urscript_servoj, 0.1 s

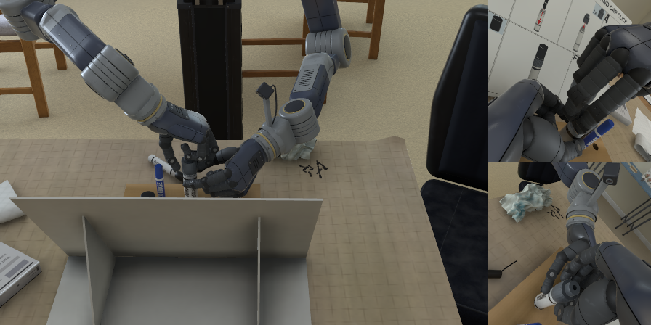R joints 15 73 -79 51 106 -77 -76, 544 -11 997, 0 0 -100, -27 96 0, 27, tips 15 26 125, 24 68 125, 7 68 126, -10 41 66, -21 39 60. L joints 39 20 -57 74 88 -38 2, 544 -6 962, -1 -95 -31, -100 1 1, 9, tips 15 -29 124, 16 -62 126, 6 -44 66, -10 -42 58, -21 -41 53. Torso joints 681. Base. Camera 1465 98 1691, -80 -1 -60, 0 100 -1
servoj([0.2613, 1.2782, -1.3822, 0.8934, 1.8483, -1.3361, -1.3224]) # right
rq_move(183) # right
set_thumb([0.015, 0.026, 0.125]) # right
set_index([0.024, 0.068, 0.125]) # right
set_middle([0.007, 0.068, 0.126]) # right
set_ring([-0.010, 0.041, 0.066]) # right
set_little([-0.021, 0.039, 0.060]) # right
servoj([0.6747, 0.3506, -0.9915, 1.3002, 1.5372, -0.6618, 0.0269]) # left
rq_move(230) # left
set_thumb([0.015, -0.029, 0.124]) # left
set_index([0.016, -0.062, 0.126]) # left
set_middle([0.006, -0.044, 0.066]) # left
set_ring([-0.010, -0.042, 0.058]) # left
set_little([-0.021, -0.041, 0.053]) # left
set_torso([0.681])
set_base([0.000, 0.000, 0.0000])

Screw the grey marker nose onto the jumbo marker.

servoj([0.1142, 1.3155, -1.3456, 0.6552, 1.8826, -1.5489, -1.6571]) # right
rq_move(200) # right
set_thumb([0.015, 0.031, 0.125]) # right
set_index([0.024, 0.065, 0.125]) # right
set_middle([0.007, 0.068, 0.125]) # right
set_little([-0.022, 0.039, 0.059]) # right
servoj([0.6762, 0.3492, -0.9920, 1.3028, 1.5347, -0.6621, 0.0286]) # left
rq_move(255) # left
set_thumb([0.016, -0.041, 0.121]) # left
set_index([0.017, -0.050, 0.123]) # left
set_middle([0.007, -0.045, 0.064]) # left
set_ring([-0.010, -0.043, 0.057]) # left
set_little([-0.021, -0.042, 0.052]) # left
set_base([0.000, 0.000, 0.0001])
